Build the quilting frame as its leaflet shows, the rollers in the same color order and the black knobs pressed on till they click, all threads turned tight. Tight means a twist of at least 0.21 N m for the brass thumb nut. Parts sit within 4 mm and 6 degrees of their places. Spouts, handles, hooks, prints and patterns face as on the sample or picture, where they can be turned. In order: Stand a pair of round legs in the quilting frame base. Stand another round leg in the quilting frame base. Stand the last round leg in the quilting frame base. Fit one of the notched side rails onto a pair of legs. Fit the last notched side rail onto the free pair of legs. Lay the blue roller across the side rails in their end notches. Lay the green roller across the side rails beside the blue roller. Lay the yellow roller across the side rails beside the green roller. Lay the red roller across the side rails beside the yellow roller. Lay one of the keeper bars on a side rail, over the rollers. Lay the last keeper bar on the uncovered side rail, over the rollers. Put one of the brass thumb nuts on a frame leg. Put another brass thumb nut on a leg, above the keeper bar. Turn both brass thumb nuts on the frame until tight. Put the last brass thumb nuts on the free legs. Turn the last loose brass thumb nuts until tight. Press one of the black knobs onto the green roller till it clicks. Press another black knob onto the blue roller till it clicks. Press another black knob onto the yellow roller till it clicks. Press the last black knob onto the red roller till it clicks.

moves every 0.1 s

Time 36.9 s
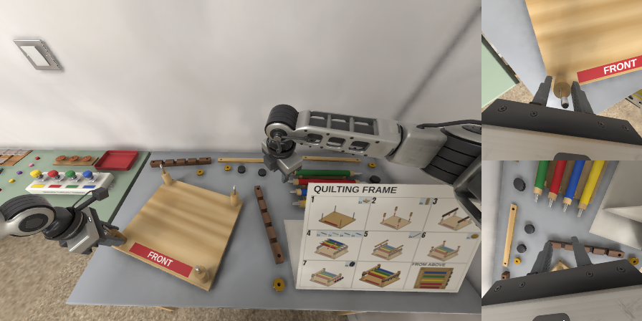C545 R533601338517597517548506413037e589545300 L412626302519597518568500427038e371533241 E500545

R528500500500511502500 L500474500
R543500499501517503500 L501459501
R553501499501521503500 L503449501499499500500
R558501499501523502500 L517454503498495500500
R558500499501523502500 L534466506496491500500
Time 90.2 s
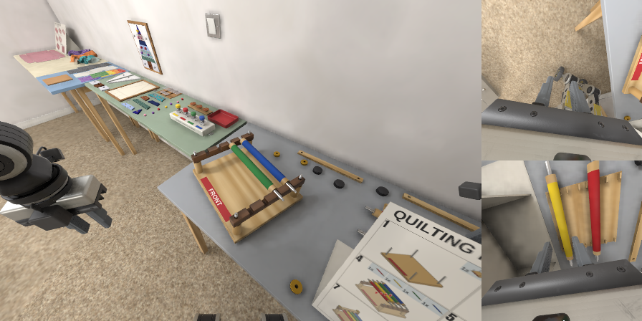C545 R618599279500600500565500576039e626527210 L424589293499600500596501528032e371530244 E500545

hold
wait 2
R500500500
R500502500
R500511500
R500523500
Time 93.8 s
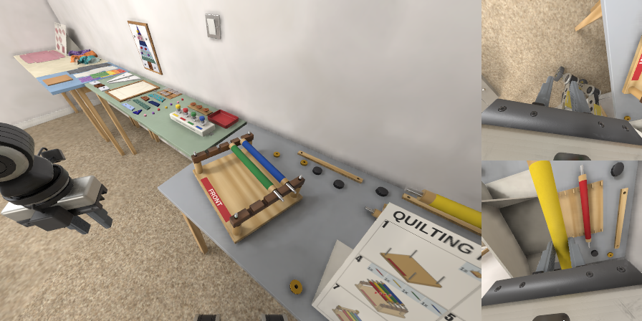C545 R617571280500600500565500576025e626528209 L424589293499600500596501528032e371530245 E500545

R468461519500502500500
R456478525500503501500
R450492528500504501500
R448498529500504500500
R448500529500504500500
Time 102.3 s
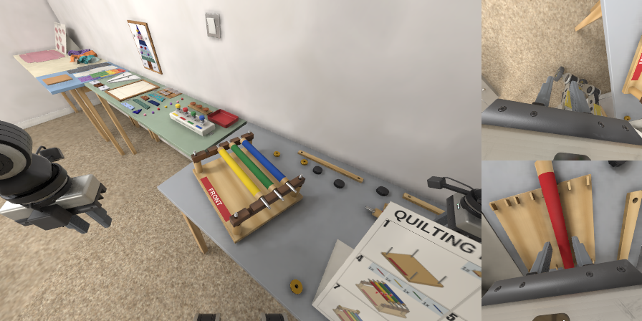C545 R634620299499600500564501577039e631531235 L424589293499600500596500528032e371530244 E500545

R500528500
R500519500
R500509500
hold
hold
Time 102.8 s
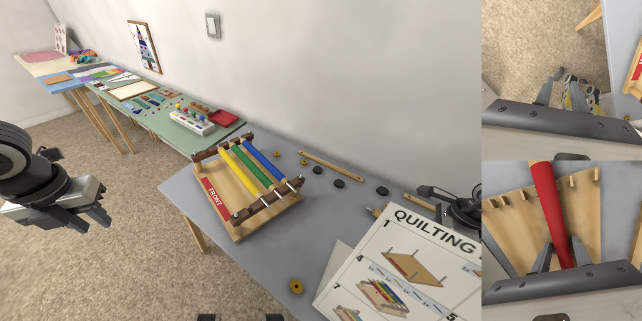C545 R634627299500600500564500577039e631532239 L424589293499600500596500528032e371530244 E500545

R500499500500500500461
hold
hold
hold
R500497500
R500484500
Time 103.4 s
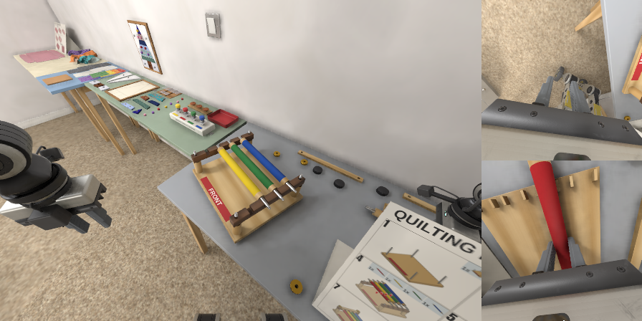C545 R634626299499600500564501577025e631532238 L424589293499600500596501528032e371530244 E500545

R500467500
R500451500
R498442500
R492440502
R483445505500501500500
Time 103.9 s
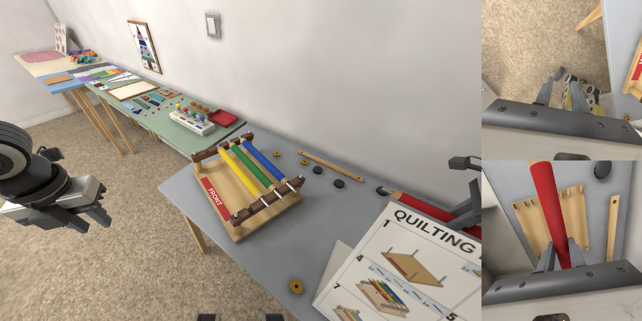C545 R632598299500600500564500576025e631528229 L424589293499600500596501528032e371530244 E500545

R466461510500502500500
R451477513500503500500
R442490516499504500500
R440497517500504500500
R440500516500503501500
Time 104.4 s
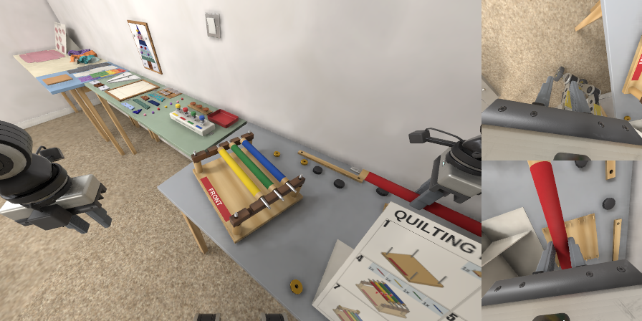C545 R604589307501600500569499572025e631530238 L424589293499600500596501528032e371530244 E500545

R441500516500503501500
R441500516500504501500e492505545
R440500516500504500500e487503549
R440499517500504500500
R440500516500504501500
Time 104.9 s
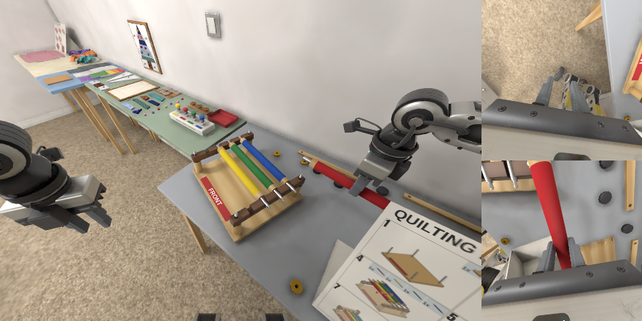C545 R572589316500600500574500567025e625533264 L424589293499600500596501528032e371530244 E500545

R441500516500504501500
R441500516500503500500
R440499516501503500500
R440499516501504501500e458501543
R441499516500504501500
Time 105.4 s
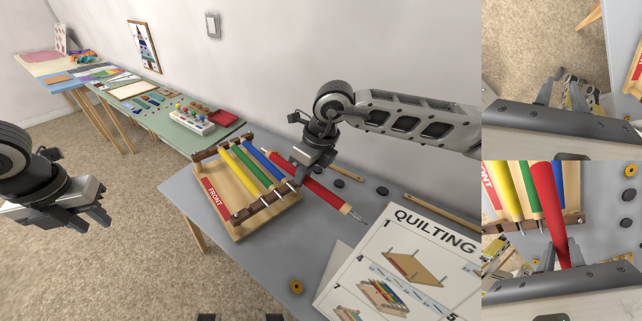C545 R540589326500600500579500562025e606535290 L424589293499600500596501528032e371530244 E500545

R441499516500503500500
R440499516501503500500
R440499517501504501500
R441499517500504501500
R441500516500503500500
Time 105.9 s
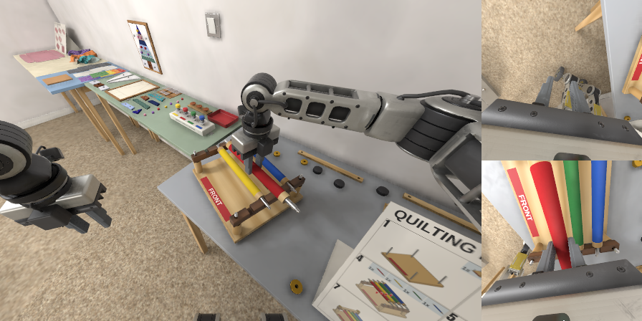C545 R508589335500600499583501556025e577536306 L424589293499600500596501528032e371530244 E500545

R443506516501503500500
R448514515501503501500
R466523510
R485527505
R497519502
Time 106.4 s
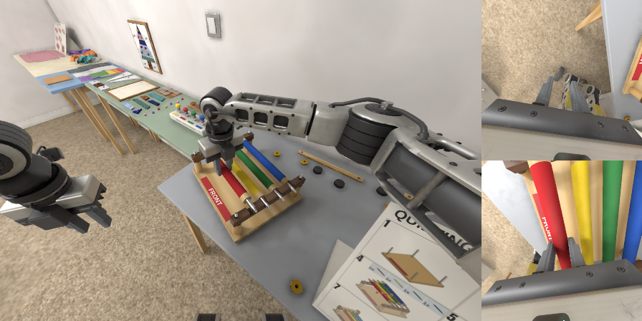C545 R489599340499600500584501554025e554540308 L424589293499600500596501528032e371530244 E500545

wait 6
R500500499
hold
hold
hold
R501509501500501500500
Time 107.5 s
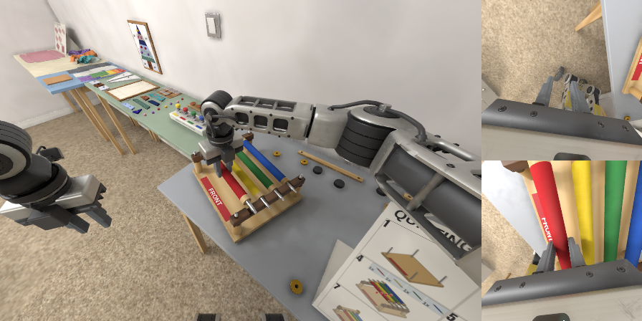C545 R489600340499600500584501554025e554541308 L424589293499600500596501528032e371530244 E500545

R501517502
R500518501
R500512500
R500507500
hold
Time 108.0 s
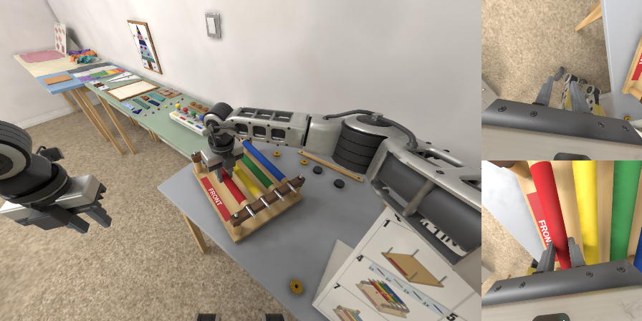C545 R489607340499600500585501553025e553545308 L424589293499600500596501528032e371530244 E500545

hold
R500500500500500500510
R500500500500500500509
hold
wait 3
R501498500
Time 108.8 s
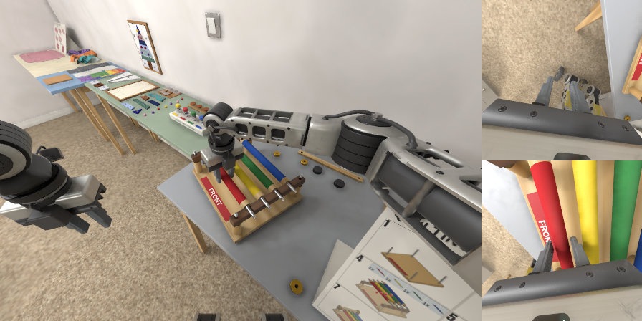C545 R489607340499600500585501553034e553545308 L424589293499600500596501528032e371530244 E500545

R502485500
R507473499
R525475496501499499500
R546485493501498499500
R557491491501497499500
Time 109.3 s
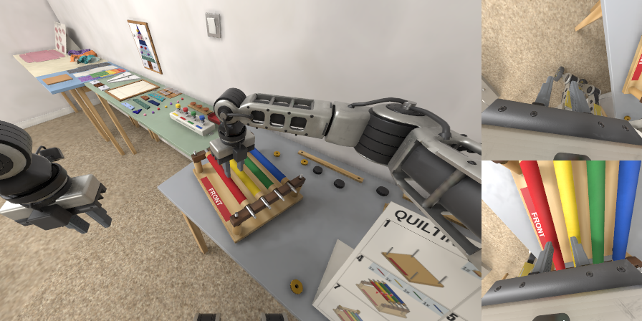C545 R500597339500600501584499554034e566540308 L424589293500600500596500528032e371530244 E500545

R559493491
R559494491500497499500
R559495491500497498500
R559495490501497498500
R559495490
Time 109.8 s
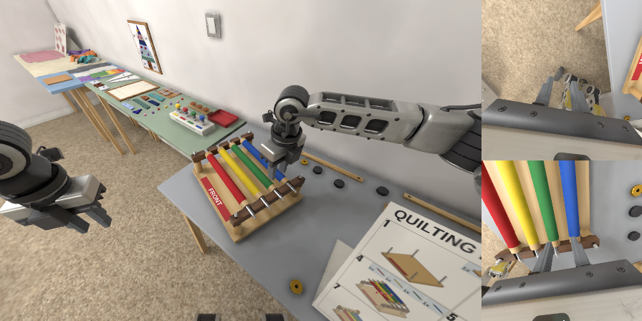C545 R532594333502600503581497558034e595537298 L424589293500600500596500528032e371530244 E500545

R559494491500498499500
R558494491500497499500
R558494491501497499500
R558495491501497498500
R559495491e529490461
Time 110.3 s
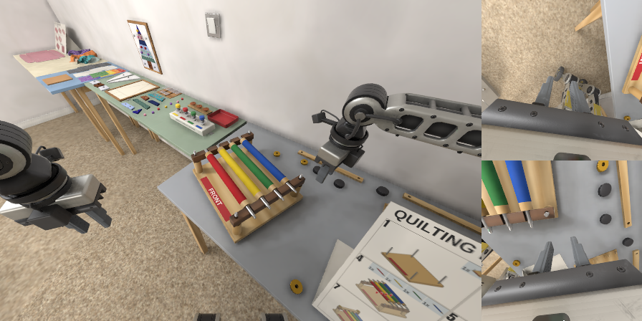C545 R563591328503600505578494562034e616534278 L424589293500600500596500528032e371530244 E500545

R559495491500498499500
R558494491501497499500
R558494491501497498500
R558494491500498498500
R559494491500498499500
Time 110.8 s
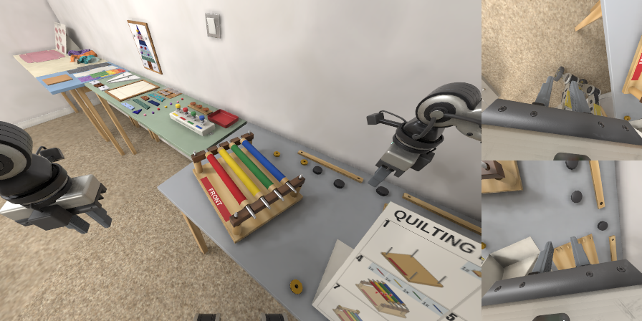C545 R595588323505600506575492566034e628531256 L424589293500600500596500528032e371530244 E500545

R559494491501497499500
R558494491501497498500
R558494491501498498500
R559495491501498498500
R559495491501497499500
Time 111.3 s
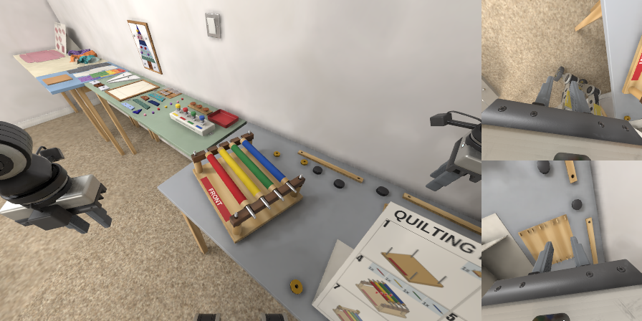C545 R627585317507599508572489569034e631530241 L424589293500600500596500528032e371530244 E500545

R558494491500497499500
R558494491500497498500
R558495491501497498500
R558497492501498498500
R555503494501498498500
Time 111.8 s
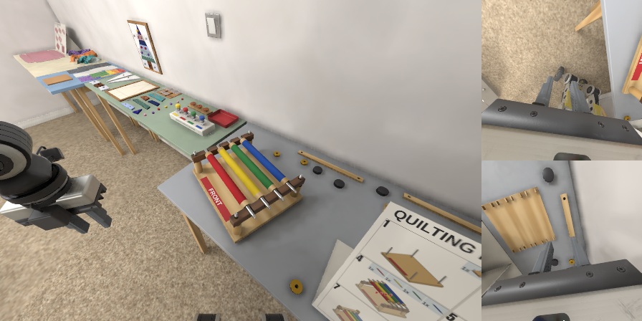C545 R659582312509599510568487572034e631529238 L424589293500600500596500528032e371530244 E500545

R540523500
R524542506
R513544508
R508535506
R504519503
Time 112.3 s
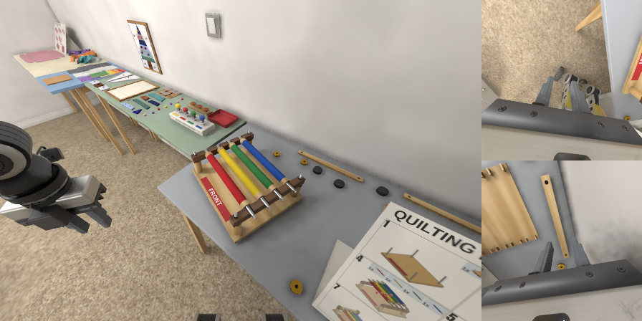C545 R672599313509599510567486573034e630533247 L424589293499600500596500528032e371530244 E500545

hold
hold
hold
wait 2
R500512501
R500525501500499500500
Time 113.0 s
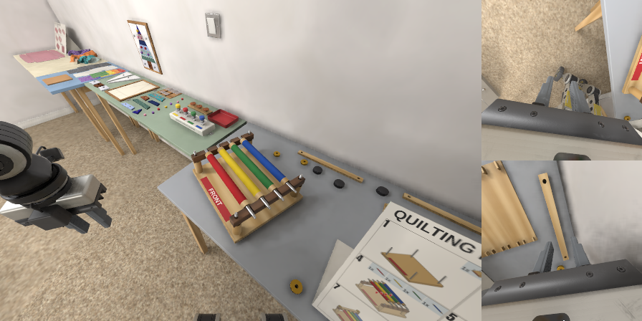C545 R673602314510599510567486573034e629534248 L424589293500600500596500528032e371530244 E500545

R500537501
R500543501
R500543501
R500538501
R500528500
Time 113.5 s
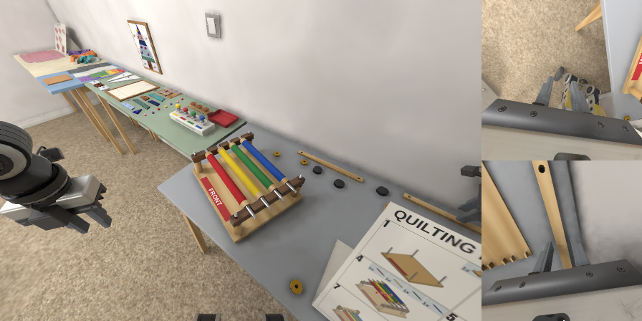C545 R673623314509599510567486573034e627541256 L424589293499600500596500528032e371530244 E500545

R500518500
R500508500
hold
R500500500
hold
R500500500500500500466
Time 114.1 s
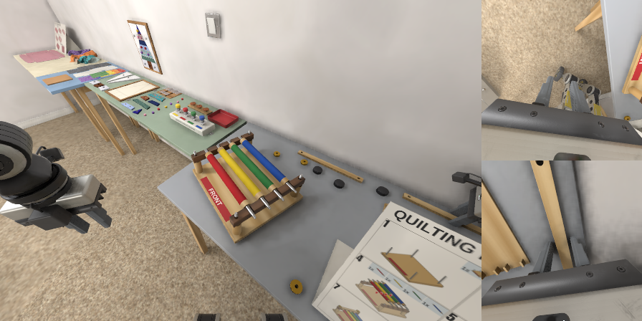C545 R673628314510599510567486573034e626544258 L424589293499600500596501528032e371530244 E500545

hold
hold
hold
R499498500
R496486498
R493471495
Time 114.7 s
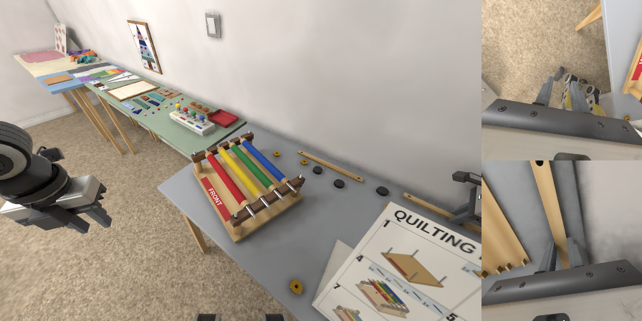C545 R672626314510599510566486573021e626542256 L424589293499600500596501528032e371530244 E500545

R488456492500499500500
R481451493500498501500
R465463496498493501500
R450479500497488500500
R443489503497486500500
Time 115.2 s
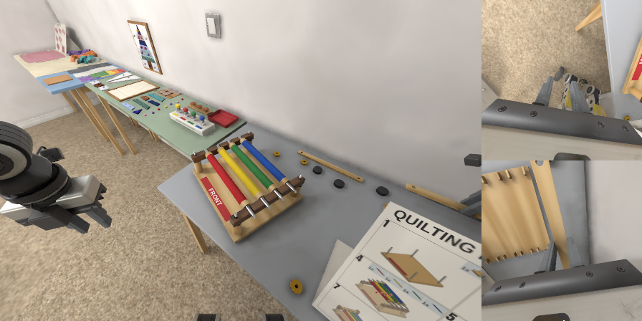C545 R657607312509599509559487580021e630532241 L424589293499600500596501528032e371530244 E500545

R441491504498485500500
R440492503498485500500
R440491503497485501500
R441491503497485501500
R441491504498485501500
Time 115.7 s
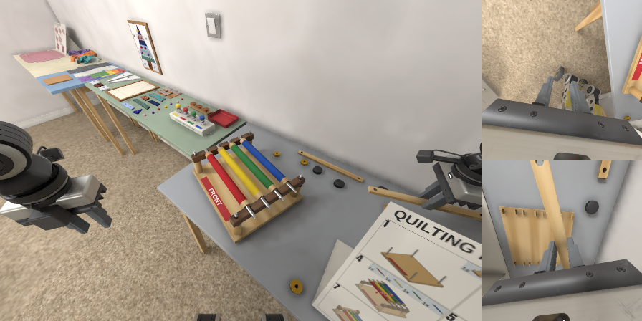C545 R625601314507599507534491593021e631531240 L424589293499600500596501528032e371530244 E500545

R441492503498485500500
R442491503498485500500
R442491503498485501500e496505526
R442491503498485501500e493504531
R441491504498485501500
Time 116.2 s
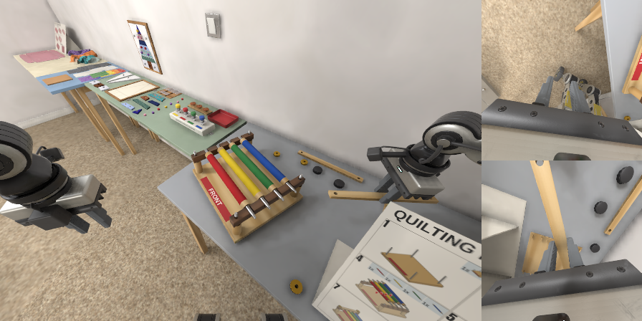C545 R593597316505600506507494600021e629534252 L424589293499600500596501528032e371530244 E500545

R441491503498485501500
R442491503498485501500
R442491503498485500500
R442491503498485500500
R442491503498485501500
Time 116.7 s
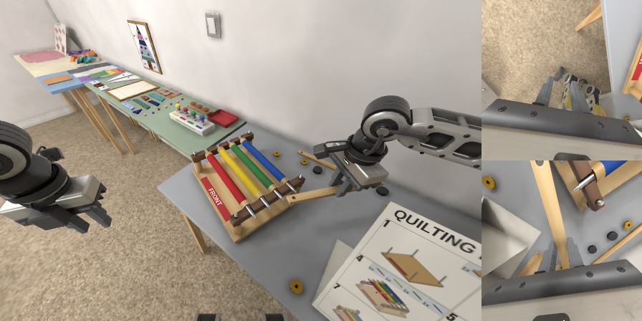C545 R562592318503600503478498598021e619538275 L424589293499600500596501528032e371530244 E500545

R442491503498485502500
R442491503499485501500e462498541
R442491503499485501500
R445492503499486501500
R458501502499489501500
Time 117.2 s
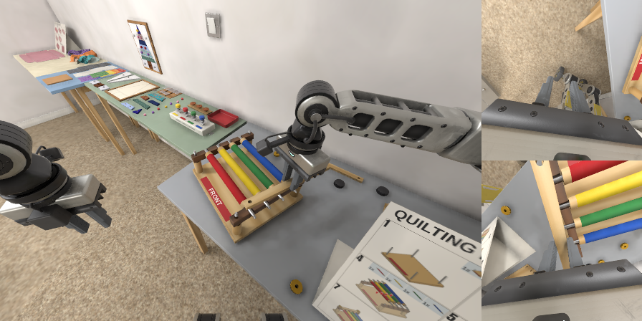C545 R531587320501600501452500588021e598538296 L424589293499600500596501528032e371530244 E500545

R474509501500493501500
R488509501500497501500
R497504501500499501500
hold
hold
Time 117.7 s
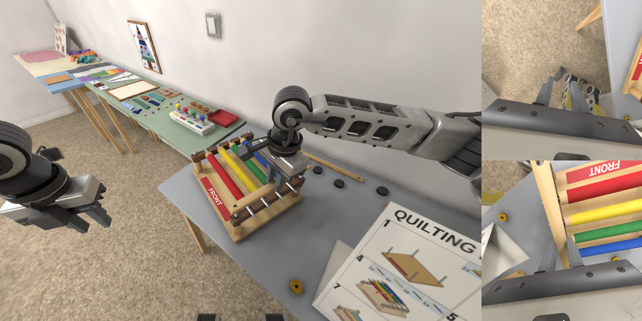C545 R523590320500600500447500585021e592540299 L424589293499600500596501528032e371530244 E500545

R500500500502500501500
R500500501505500503500
R501500501505500504500
R501500501504500503500
R500500501503500502500
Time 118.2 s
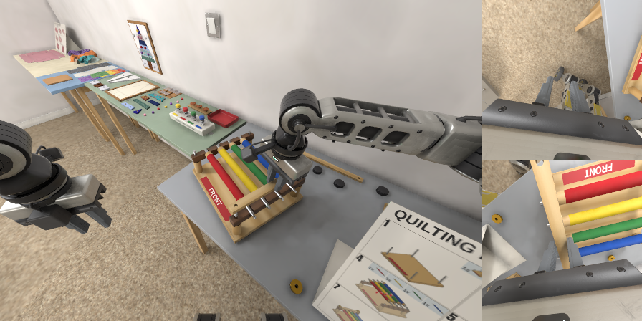C545 R523590321495600507447492584021e595540297 L424589293499600500596501528032e371530244 E500545

hold
hold
R501508500
R501516500
R500516500500501499500
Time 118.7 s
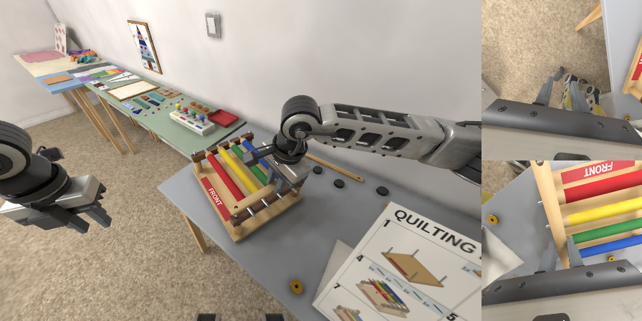C545 R524593321495600508447490584021e596542297 L424589293499600500596501528032e371530244 E500545

R500511500
R500509500500500500500
R500509500
hold
R500502500
